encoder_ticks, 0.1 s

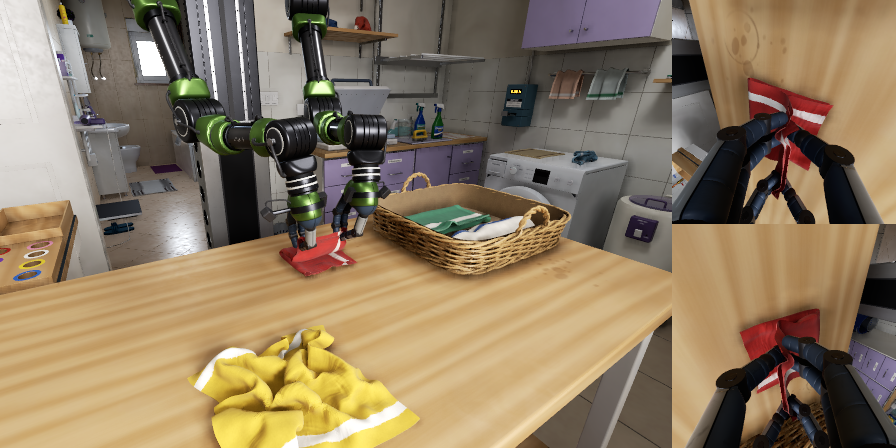R joints -15 23 71 3 -79 -161, 562 -55 949, -43 14 -89, -90 0 44, 0, tips 0 -5 147, 12 7 147, -12 6 148. L joints -15 24 71 2 -79 -161, 562 52 949, -43 -14 -89, 90 -1 -43, 0, tips 0 7 146, 12 -5 147, -12 -4 148. Torso joints 778. Base. Camera 1190 -361 1263, -79 49 -36, 53 85 0
1881,2315,2856,2077,1152,214,0,0,-5,147,12,7,147,-12,6,148,1876,2316,2856,2075,1152,215,0,0,7,146,12,-5,147,-12,-4,148,778,0,0,2048

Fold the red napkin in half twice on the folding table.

1882,2320,2843,2078,1157,213,0,0,13,137,12,-6,141,-12,-9,140,1875,2319,2845,2069,1157,221,0,0,-11,137,12,7,141,-12,12,140,778,0,0,2048
